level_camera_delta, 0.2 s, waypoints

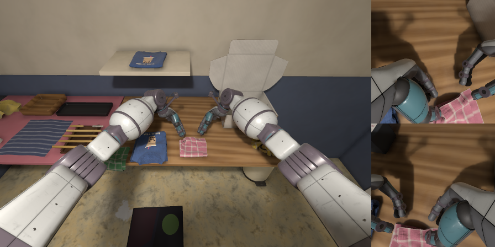R 89 675 658, -52 66 -55, -3 63 78, 23, tips 22 36 153, 30 79 154, 6 80 154. L -21 677 648, 48 68 -55, -2 -62 -79, 22, tips 21 -37 154, 30 -79 155, 6 -79 155. Base. Head 0 43. Camera 1503, 0 68 73, 100 0 0

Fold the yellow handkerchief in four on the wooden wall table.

R524444508501500500501t500501500i500500500m500500500 L476444510502500501499t500500500i500500500m500500500 B500500500 E499500
